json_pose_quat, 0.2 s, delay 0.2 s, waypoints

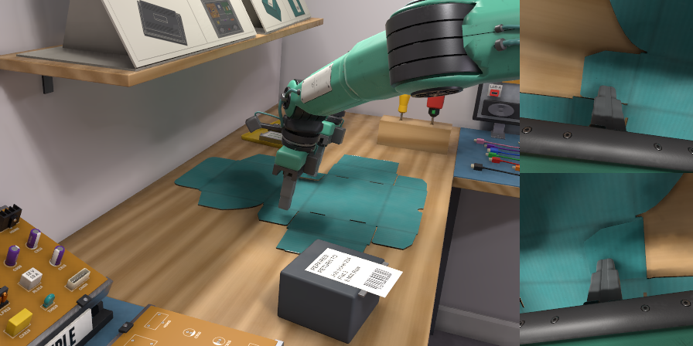R 636 -275 22, 17 18 -97, -13 -97 -20, 0. L 664 -56 33, 14 -2 -99, -14 -99 0, 0. Base. Camera 525 917 468, 18 -92 -36, -98 -21 5
{"right": {"position": [0.636, -0.275, 0.022], "rotation": [0.096, -0.990, 0.071, -0.077], "gripper": 0.000}, "left": {"position": [0.664, -0.056, 0.033], "rotation": [0.007, 0.995, -0.071, 0.071], "gripper": 0.000}, "base": [0.000, 0.000, 0.000]}

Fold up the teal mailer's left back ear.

{"right": {"position": [0.637, -0.276, 0.009], "rotation": [0.087, -0.991, 0.073, -0.075]}, "left": {"position": [0.674, -0.004, 0.016], "rotation": [0.006, 0.996, -0.068, 0.064]}}
